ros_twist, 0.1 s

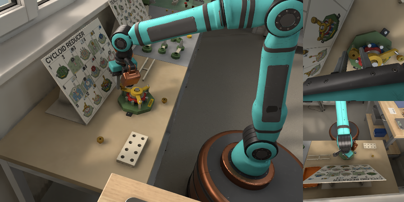R 722 18 807, 0 0 -100, -76 -65 0, 32. Camera 461 851 1465, 11 -76 -64, -97 -23 10

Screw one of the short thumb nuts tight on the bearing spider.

twist: {linear: {x: -0.003, y: -0.001, z: 0.001}, angular: {x: 0.01, y: 0.00, z: 1.13}}
gripper: {position: 0.032}
